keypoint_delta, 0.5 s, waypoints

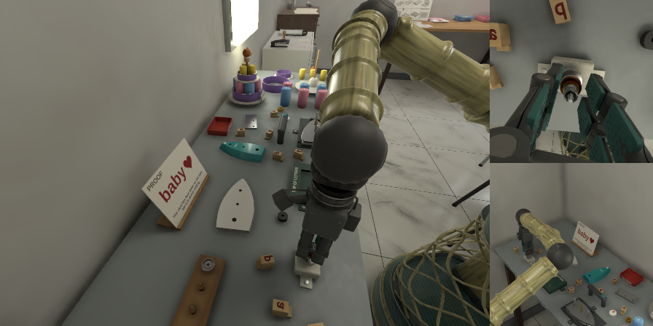R 125 401 223, 0 100 0, 40 0 92, 29. Camera 1279, -1 65 76, 100 2 0

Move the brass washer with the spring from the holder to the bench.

R501505500500500499499500499
